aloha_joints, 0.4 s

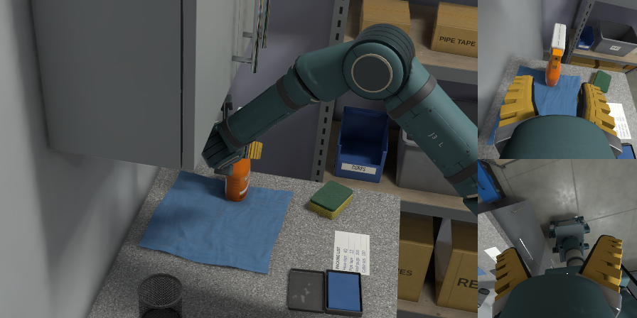R joints -43 37 -9 104 -14 52 44, 458 75 248, 0 0 -100, 0 -100 0, 87. L joints 76 24 -12 94 74 61 -130, 261 729 208, 81 9 -58, 11 -99 0, 62. Torso joints 184. Camera -905 384 1058, 78 22 -59, 31 -95 5
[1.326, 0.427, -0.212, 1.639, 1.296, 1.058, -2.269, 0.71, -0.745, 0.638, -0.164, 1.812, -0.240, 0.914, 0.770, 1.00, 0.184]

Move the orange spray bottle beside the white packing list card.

[1.308, 0.451, -0.207, 1.590, 1.292, 1.043, -2.233, 0.69, -0.745, 0.639, -0.164, 1.811, -0.240, 0.915, 0.771, 1.00, 0.184]
